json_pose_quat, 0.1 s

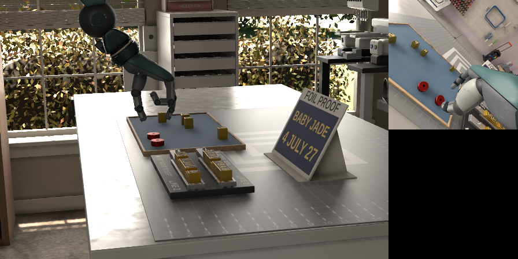R 78 -532 79, -1 0 -100, 0 -100 0, 24, tips 15 20 124, 15 74 125, 6 43 74. Base. Camera -1284 -361 348, 96 -18 -22, -19 -98 -2
{"arm": {"position": [0.078, -0.532, 0.079], "rotation": [0.001, 1.000, 0.001, -0.003], "gripper": 0.024, "thumb": [0.015, 0.020, 0.124], "index": [0.015, 0.074, 0.125], "middle": [0.006, 0.043, 0.074]}, "base": [0.000, 0.000, 0.000]}

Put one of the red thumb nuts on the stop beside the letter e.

{"arm": {"position": [0.075, -0.532, 0.079], "rotation": [0.001, 1.000, 0.001, 0.000], "middle": [0.006, 0.044, 0.073]}, "base": [-0.001, 0.000, 0.000]}
